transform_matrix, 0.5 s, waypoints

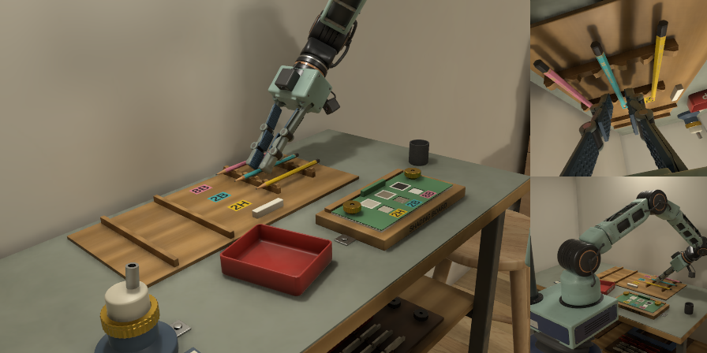R 615 28 40, 0 71 -71, -100 1 1, 22. Base. Camera -62 663 396, 67 -63 -39, -70 -71 -6
matrix: -0.011 -1.000 -0.003 0.615 -0.707 0.006 0.707 0.028 -0.707 0.010 -0.707 0.040; gripper: 0.022
base: 0.000 0.000 0.000

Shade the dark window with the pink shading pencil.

matrix: -0.012 -1.000 -0.004 0.661 -0.705 0.005 0.709 0.009 -0.709 0.011 -0.705 0.059; gripper: 0.030
